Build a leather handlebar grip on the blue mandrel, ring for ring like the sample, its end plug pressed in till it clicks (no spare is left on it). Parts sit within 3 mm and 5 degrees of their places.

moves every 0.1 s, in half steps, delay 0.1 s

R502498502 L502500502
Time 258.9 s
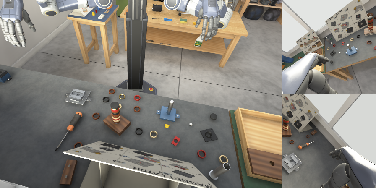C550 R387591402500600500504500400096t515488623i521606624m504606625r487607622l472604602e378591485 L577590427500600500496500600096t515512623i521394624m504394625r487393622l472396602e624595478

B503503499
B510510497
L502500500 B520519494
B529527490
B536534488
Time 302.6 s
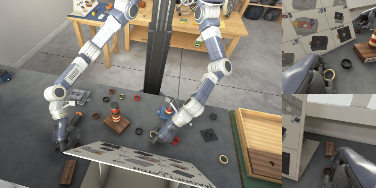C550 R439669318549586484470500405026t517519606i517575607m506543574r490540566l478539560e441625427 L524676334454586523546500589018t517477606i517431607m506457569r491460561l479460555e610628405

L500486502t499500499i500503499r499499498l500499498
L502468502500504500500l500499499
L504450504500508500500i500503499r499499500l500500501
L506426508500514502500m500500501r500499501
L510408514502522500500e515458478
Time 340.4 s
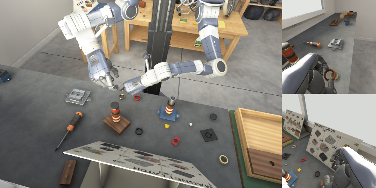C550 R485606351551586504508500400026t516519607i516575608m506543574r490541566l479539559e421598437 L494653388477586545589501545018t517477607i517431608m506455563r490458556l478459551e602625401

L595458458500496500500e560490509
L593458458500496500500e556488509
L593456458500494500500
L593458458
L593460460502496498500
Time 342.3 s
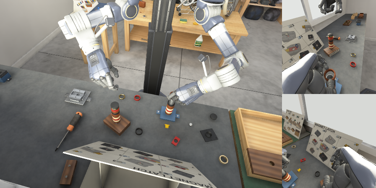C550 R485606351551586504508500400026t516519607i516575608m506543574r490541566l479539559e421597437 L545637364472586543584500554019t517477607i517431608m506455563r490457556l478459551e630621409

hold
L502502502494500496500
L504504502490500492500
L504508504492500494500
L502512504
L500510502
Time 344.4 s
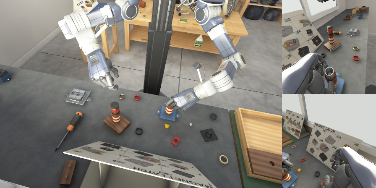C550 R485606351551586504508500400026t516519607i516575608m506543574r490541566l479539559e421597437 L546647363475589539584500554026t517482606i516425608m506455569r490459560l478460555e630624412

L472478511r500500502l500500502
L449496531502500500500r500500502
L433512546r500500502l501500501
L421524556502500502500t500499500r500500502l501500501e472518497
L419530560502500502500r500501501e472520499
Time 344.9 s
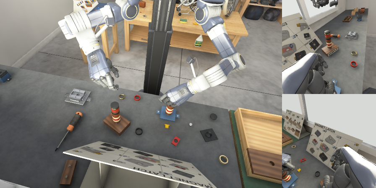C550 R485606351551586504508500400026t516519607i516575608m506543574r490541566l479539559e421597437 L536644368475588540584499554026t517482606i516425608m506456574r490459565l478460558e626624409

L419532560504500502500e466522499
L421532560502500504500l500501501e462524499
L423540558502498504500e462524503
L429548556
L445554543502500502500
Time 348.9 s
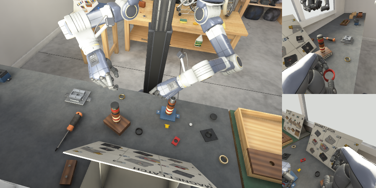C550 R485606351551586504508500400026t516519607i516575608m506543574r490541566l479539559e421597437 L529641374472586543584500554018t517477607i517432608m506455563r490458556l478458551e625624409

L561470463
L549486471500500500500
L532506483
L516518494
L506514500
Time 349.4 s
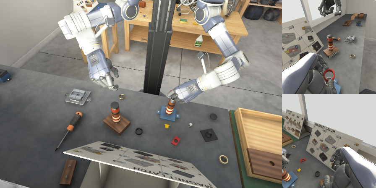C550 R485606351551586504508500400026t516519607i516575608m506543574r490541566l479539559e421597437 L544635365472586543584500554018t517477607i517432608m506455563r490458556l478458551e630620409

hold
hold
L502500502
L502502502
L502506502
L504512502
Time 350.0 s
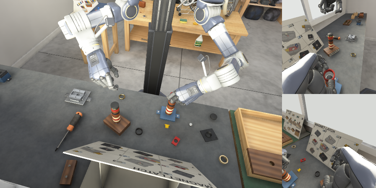C550 R485606351551586504508500400026t516519607i516575608m506543574r490541566l479539559e421598437 L545638364472586543584500554018t517477607i517432608m506455563r490458556l478458551e630621409

L504514502
L502514504
L500516504
L500516502
L502516502
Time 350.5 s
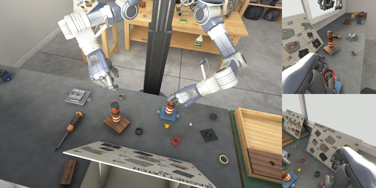C550 R485606351551586504508500400026t516519607i516575608m506543574r490541566l479539559e421598437 L545642364472586543584500554018t517477607i517432608m506455563r490458556l478458551e630623411

L502514502t500498499i501505499r500499500
L500512502t500499500i500502500
L500510502t500501500i500499500r500501500
L500506502t500502500i500498500r500501500
Lt500504500i500496499
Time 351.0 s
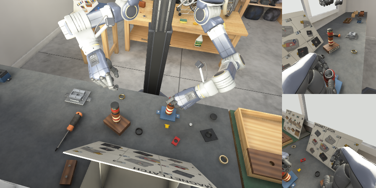C550 R485606351551586504508500400026t516519607i516575608m506543574r490541566l479539559e421598437 L545646364472586543584500554019t517477607i517432608m506455563r490458556l478458551e629625412

Lt499505500i499495500
Lt499503500i499495500m500501505r500500503l500502504
L502496502i499497500m500501506r500501504l500501503
L506484494m500500506r500501508l501502506e504484490
L508472488t500499499m500500506l501500503
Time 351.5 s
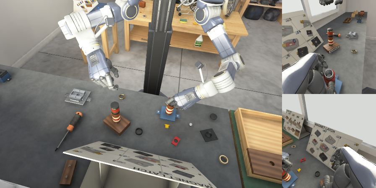C550 R485606351551586504508500400026t516519607i516575608m506543574r490541566l479539559e421598437 L545646364472586543584500554026t516482607i516425608m506456567r490459559l478460553e629625412

L496474490m500500505l500500503
L476480499498500500500m500501504r500500502l500500502
L452496515492500496500
L433510530488500492500m500500501
L423522540486500490500l500500501e474502487
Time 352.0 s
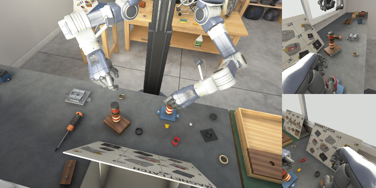C550 R485606351551586504508500400026t516519607i516575608m506543574r490541566l479539559e421597437 L540641363474587541584500554025t516481606i516425608m506457574r490460565l478460558e627622408

L417530544482500488500e472502485
L417534546482500490500e464502483
L417534546482500490500l501501501
L419534546482500488500
L419534546482500490500
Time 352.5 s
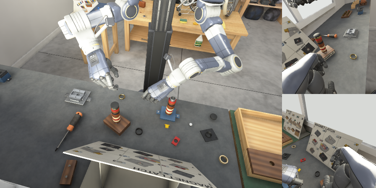C550 R485606351551586504508500400026t516519607i516575608m506543574r490541566l479539559e421597437 L518650374483595527584500554025t516481606i516425608m506456574r490460566l478460559e618622403

L417534546482498490500
L417534546482498490500e426494480
L419536544482500490500
L423538542482500490500
L435538540484500490500
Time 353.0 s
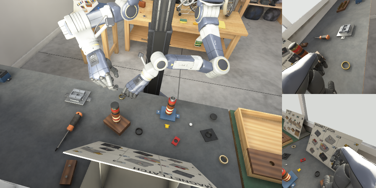C550 R484606351551586504508500400026t516519607i516575608m506543574r490541566l479539559e421597437 L495660385493599511584500554025t516481606i516425608m506456574r490460566l479461560e598621398

L449536531486500492500
L466534521490500496500
L484528512496500498500e478502505
L496514506
hold
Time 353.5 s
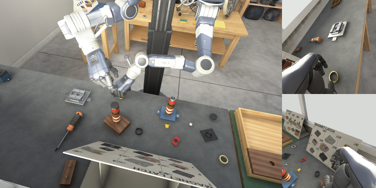C550 R484606351551586504508500400026t516519607i516575608m506543574r490541566l479539559e421597437 L482670392500600500584500554025t516481606i516425608m506456574r490460566l479461560e583622399

L502500502
L502498502498500500500
L502498502
hold
L502500502
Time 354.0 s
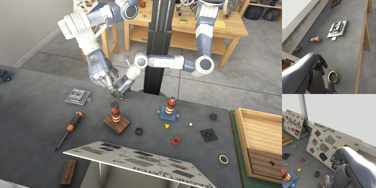C550 R484606351551586504508500400026t516519607i516575608m506543574r490541566l479539559e421597437 L482670392500600500584500554025t516481606i516425608m506456574r490460566l479461560e583622399

L502510500
L502518500
L502522502
L502520502t500497500i500505499
L502514502t501496500
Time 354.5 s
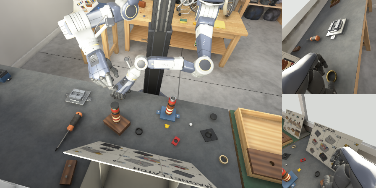C550 R484606351551586504508500400026t516519607i516575608m506543574r490541566l479539559e421597437 L482674392500600500584500554025t516481606i516425608m506456574r490460566l479461560e583624400

L502506502i501505500
L502502502t500499500i500505500
Lt499503500i500505500
Li500505500
Lt500499500i500501500
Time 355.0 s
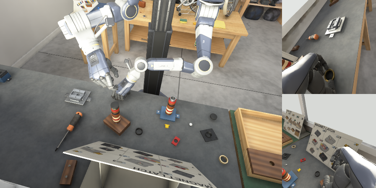C550 R484606351551586504508500400026t516519607i516575608m506543574r490541566l479539559e421597437 L482676392500600500584500554019t517478606i517432608m506456574r490460566l479461560e583625401

Lt501494499i501503498m500500498r500500498l500499498
Lm500500497r500500497l500500497
Lt500494499i501506498m500500497
Li501507497m500500497r500500497l500500498
Lt500494498i501508497m500500497r500500497l501499498
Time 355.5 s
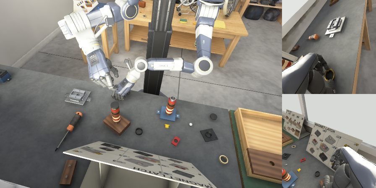C550 R485606351551586504508500400026t516519607i516575608m506543574r490541566l479539559e421597437 L482676392500600500584500554018t517477607i518432608m506456571r490460563l479461557e583625401

L502494502i501509497m500500497l501499498
L502486502t500493497i502509496m500500497r500500497l500499498
L506470500
L516456496t500492497i502510496m500500497r500499497l500500498
L536444485e532478481
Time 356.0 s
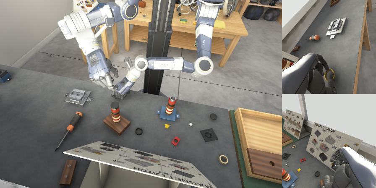C550 R484606351551586504508500400026t516519607i516575608m506543574r490541566l479539559e421597437 L482673391500600500584500554018t517477607i518432608m506456567r490460559l479460554e583624400

L557436477502500500500m500500497l500499498e552474479
L573436470e566478484
L581442468m500499498r499499499e572482492
L585446466e576482498
L587448464e576482502
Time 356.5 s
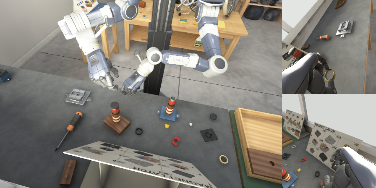C550 R485606351551586504508500400026t516519607i516575608m506543574r490541566l479539559e421597437 L498657385499600500584500554018t517477607i518432608m506456563r490459557l478459552e598618396

L589450462t499492496r500499499l500499499e574482506
L589450464e572480510
L587450464e568478512
L587450464e564480517
L585452464e560482521
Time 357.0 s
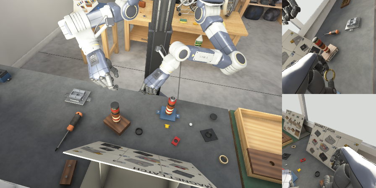C550 R485606351551586504508500400026t516519607i516575608m506543574r490541566l479539559e421598437 L522643374500600500584500554018t517477607i518432608m506455563r490457556l478458551e619613399

L583458466e557484523
L573472470e544488521
L561488475
L540506483
L520520494
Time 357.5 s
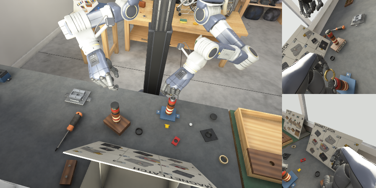C550 R485606351551586504508500400026t516519607i516575608m506543574r490541566l479539559e421597437 L543634365500600500584500554018t517477607i518432608m506455563r490457556l478458551e633610405

L506516500
hold
hold
hold
L504506502504500504500
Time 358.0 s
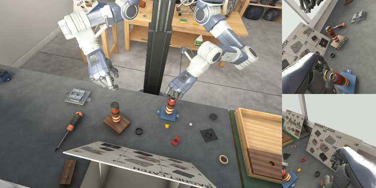C550 R485606351551586504508500400026t516519607i516575608m506543574r490541566l479539559e421597437 L545637364500600500584500554018t517477607i518432608m506455563r490457556l478458551e634612407

L506514500508500506500
L504518500506500504500
L502518502t500494497i501507497
L502518502t500498499i500503499
L502516502500500500500t500501500i500499500
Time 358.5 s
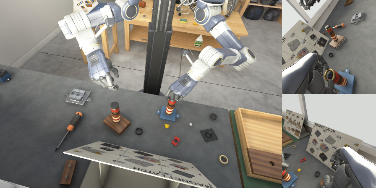C550 R485606351551586504508500400026t516519607i516575608m506543574r490541566l479539559e421597437 L546641364497600505584500554018t517477607i518432608m506455563r490457556l478458551e635615409

L502510502t500503500i500498500
Lt500504500i500496500
Lt499505500i499493500m500501503r500501502l500501502
Lt500502499i499495499m500501506r500501504
Li499497499r500503505l501502505
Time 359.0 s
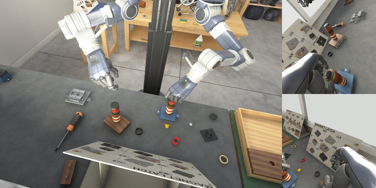C550 R485606351551586504508500400026t516519607i516575608m506543574r490541566l479539559e421597437 L546643364497600505584500554024t517481607i518428609m506456563r490458556l478458551e634617410

L502498500m500500506r500501506l501503504
L512494490t499500500i499500500m500500506l501502505
L525492475r500499503l500501504
L549498469m500500503r500500502l500500502e520492512
L569508472r500500502l500500501
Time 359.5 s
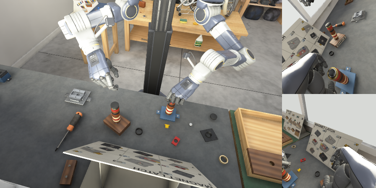C550 R485606351551586504508500400026t516519607i516575608m506543574r490541566l479539559e421597437 L548643361497600505584500554026t516481606i516425608m506456573r490459564l478461558e635616410

L586518482498500500500
L592526494r500500501
L592530504498500498500e535518555
L592534508498500498500e533516557
L590534510496500498500e527518559
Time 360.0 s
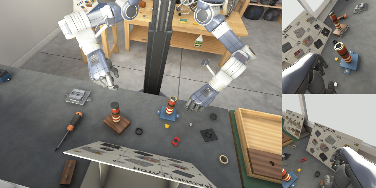C550 R485606351551586504508500400026t516519607i516575608m506543574r490541566l479539559e421597437 L571648356498600504584500554026t516481606i516425608m506456574r490460566l478461559e645619422

L590536510
L588538510498500498500
L586540510
L574538510498500498500
L558536509e507508530
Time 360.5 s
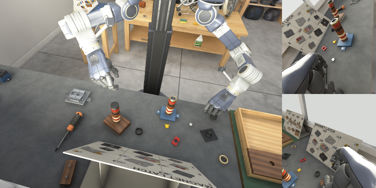C550 R485606351551586504508500400026t516519607i516575608m506543574r490541566l479539559e421597437 L596659358499600501584501554026t516481606i516425608m506456574r490460566l478461559e650625438

L538534507
L522528503
L508514502
hold
hold
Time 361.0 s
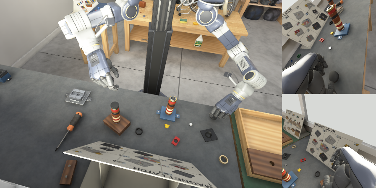C550 R485606351551586504508500400026t516519607i516575608m506543574r490541566l479539559e421598437 L606667359499600500584501554026t516481606i516425608m506456574r490460566l478461559e650628444

hold
hold
L498512500
L496524500500500498500
L498526502
L500524502t501496500i501504500
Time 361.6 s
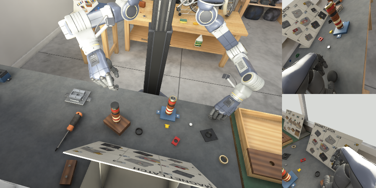C550 R485606351551586504508500400026t516519607i516575608m506543574r490541566l479539559e421598437 L605671359500600500584500554026t516481606i516425608m506456574r490460566l478461559e649629444

L500518502t501495500i501505500
L500508502i501505500
L500502502i500505500
Li500505500
Lt500502500i500501500
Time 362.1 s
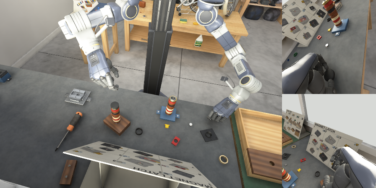C550 R485606351551586504508500400026t516519607i516575608m506543574r490541566l479539559e421598437 L605674359500600500584500554018t517477606i517431608m506456574r490460566l478461559e648631445

Lt500498499i501502498m500500499r500500499
Lt500494498i501505497m500500497r500500497l501499498
Lt500492498i501507497
Lm500500497r500500497l501499497
Lt500492497i501509497m500500497r500500497
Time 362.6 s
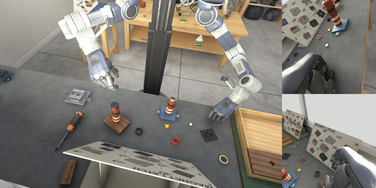C550 R485606351551586504508500400026t516519607i516575608m506543574r490541566l479539559e421598437 L605674359500600500584500554018t517477606i517431607m506456571r490460563l479460557e648631445

Lm500500497l500500498
L500494500t501492497m500500497r500500497l500500498
L500486502i502510497m500500497l500500498
L498472502
L490458502m500500497r500499497l500499498e510482492
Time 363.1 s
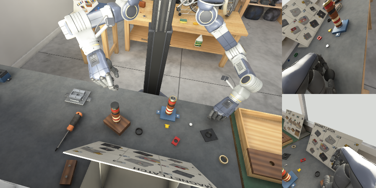C550 R485606351551586504508500400026t516519607i516575608m506543574r490541566l479539559e421598437 L605672359500600500584499554017t517476607i517431608m506456567r490460559l479460554e648630444

L470446505t500493498i501508497m500500497l500499498e512478484
L450438507t500493497l500499498e507480476
L434436508m500499498r500499499e503480468
L424438506l500499499e499478460
L418442508e495478452
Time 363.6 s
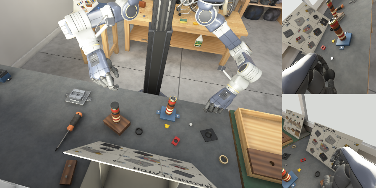C550 R485606351551586504508500400026t516519607i516575608m506543574r490541566l479539559e421597437 L593656360500600500584500554018t517476607i517432608m506456563r490458556l478459551e650625439

L416444510r499499499e491478448
L418446508e485476444
L418446508t500494498i501507497e481472440
L416446510498500502500t500497498i501505498r500499500e475470437
L416448508m500500501e468468435
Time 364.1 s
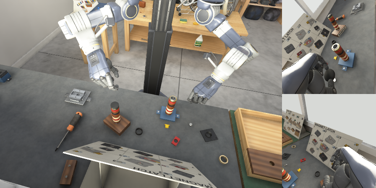C550 R485606351551586504508500400026t516519607i516575608m506543574r490541566l479539559e421597437 L570641362500600500584499554018t517476607i517432608m506455563r490457556l478458551e647618424

L418452508r500500501l501501501e463466437
L422458508
L432470508
L446486507
L468506505
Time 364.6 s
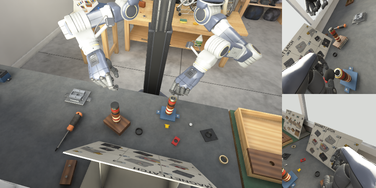C550 R485606351551586504508500400026t516519607i516575608m506543574r490541566l479539559e421597437 L548630363500600500584500554018t517476607i518431608m506455563r490457557l478459552e637609408

L486518502t499496498
L496514502
Li501506497m500500499r500499499l500499499
Lt500496498
L502500502
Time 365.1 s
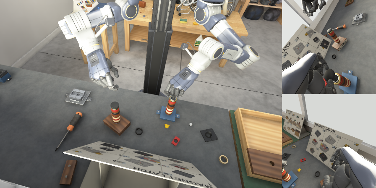C550 R485606351551586504508500400026t516519607i516575608m506543574r490541566l479539559e421597437 L545633364500600500584500554018t517476607i518431608m506455563r490457556l478458551e634610406

hold
Lt500495498
L504502504i500507498
L506506504
L506512504
L502518504
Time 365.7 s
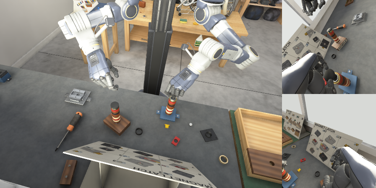C550 R485606351551586504508500400026t516519607i516575608m506543574r490541566l479539559e421597437 L545634364500600500584500554018t517476607i517431608m506455563r490457556l478458551e635611407

L500520504e502506504
L500518502
L502516502
L502518502
L502514502
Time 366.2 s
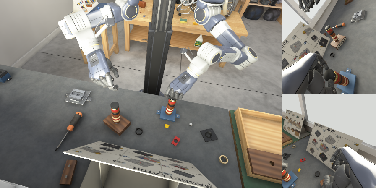C550 R485606351551586504508500400026t516519607i516575608m506543574r490541566l479539559e421598437 L546639364500600500584500554018t517476607i517431608m506455563r490457556l478458551e635613408

hold
hold
L502500502t500494498i501508497
L502504502
L500508502
L502510502t501493497i502509496
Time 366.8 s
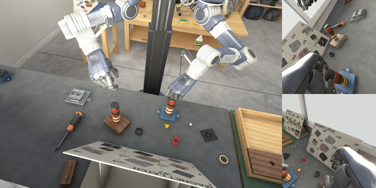C550 R485606351551586504508500400026t516519607i516575608m506543574r490541566l479539559e421597437 L546641364500600499584501554018t517476607i517431608m506455563r490457556l478458551e635615409

L502512502t501492497i502510496
Lt501491497i502511496
hold
L500512504
hold
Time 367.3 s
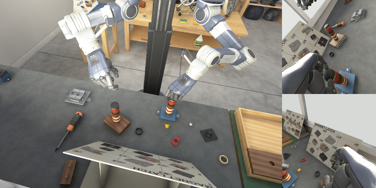C550 R485606351551586504508500400026t516519607i516575608m506543574r490541566l479539559e421598437 L546642364499600499584501554018t517476606i517431608m506455563r490457556l478458551e635615409

hold
L502512502
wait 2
L500500502t500494498i501508497
Lt500498499i500503499
L502498502t500501500i500499500
L502494504t500503500i500498500
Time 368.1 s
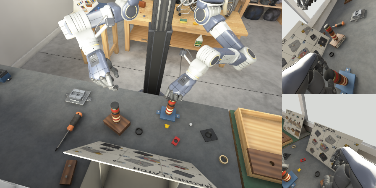C550 R485606351551586504508500400026t516519607i516575608m506543574r490541566l479539559e421598437 L546642364500600500584500554018t517476606i517431608m506455563r490457556l478458551e635615409

L500490504t500504500i500496500
L500486504t500504500i500496500
L502474502i499496500m500501505r500502503l501502502
L504458504t499501500m500501506r500501503l501503504
L512438510m500500506r500502506l500501504
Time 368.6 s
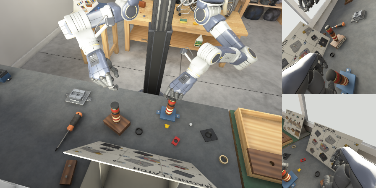C550 R485606351551586504508500400026t516519607i516575608m506543574r490541566l479539559e421597437 L546638364500600500584500554025t517481606i517426608m506456564r490457556l478458551e635613408

L522422517m500500506r500501504l500501503e512458490
L532424521m500500505e520458498
L537438523m500500504r500500502l500500502e522470505
L530454519r500500502l500500502e516480506
L522468515m500500501r500500502e510486504
